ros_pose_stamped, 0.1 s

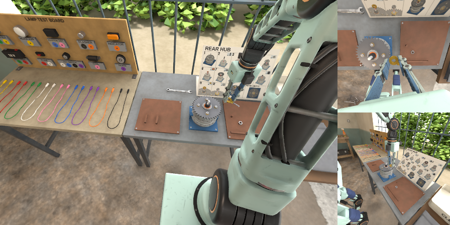R 470 -95 194, 0 0 -100, 26 -97 0, 31. Base. Camera -8 143 712, 57 6 -82, 11 -99 0
pose: {position: {x: 0.4695, y: -0.0950, z: 0.1938}, orientation: {x: 0.991, y: 0.130, z: -0.003, w: 0.001}}
gripper: {position: 0.0306}
base: {forward: 0.0000, left: 0.0000, turn_left: 0.000}

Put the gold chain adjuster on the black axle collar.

pose: {position: {x: 0.4766, y: -0.0399, z: 0.2038}, orientation: {x: 0.997, y: 0.078, z: -0.003, w: -0.003}}
gripper: {position: 0.0272}
base: {forward: 0.0000, left: 0.0001, turn_left: 0.000}
